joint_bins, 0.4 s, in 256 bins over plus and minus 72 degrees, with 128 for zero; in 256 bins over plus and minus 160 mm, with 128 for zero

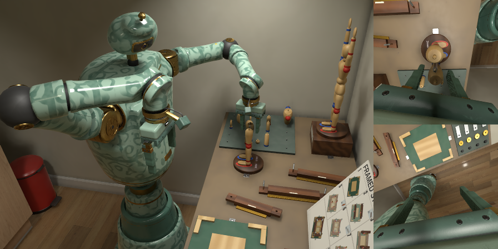R joints 6 127 26 131 164 -99 77, 299 -288 407, 0 0 -100, -1 -100 0, 110. L joints 95 55 -98 117 -125 97 115, 422 240 179, 1 -2 -100, -99 12 -2, 53. Torso joints 355. Base. Camera 665 -896 953, -36 76 -54, 92 38 -7

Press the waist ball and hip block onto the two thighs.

128 128 128 128 128 128 128 255 135 130 130 129 132 136 123 123 128 128 128 128
